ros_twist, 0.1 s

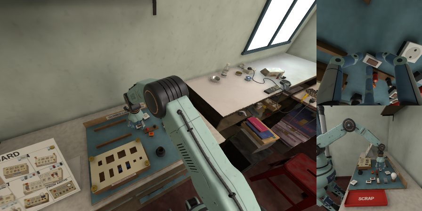R 570 125 46, 0 0 -100, 6 -100 0, 37, tips 0 -26 147, 23 13 146, -23 13 147. Base. Camera 50 180 732, 67 -26 -70, -36 -93 0

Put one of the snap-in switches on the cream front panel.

twist: {linear: {x: 0.000, y: 0.000, z: 0.000}, angular: {x: 0.00, y: 0.00, z: 0.00}}
gripper: {position: 0.037}
thumb: {thumb_x: 0.000, thumb_y: 0.000, thumb_z: 0.000}
index: {index_x: 0.000, index_y: 0.000, index_z: 0.000}
middle: {middle_x: 0.000, middle_y: 0.000, middle_z: 0.000}
cmd_vel: {linear: {x: 0.000, y: 0.000}, angular: {z: 0.00}}
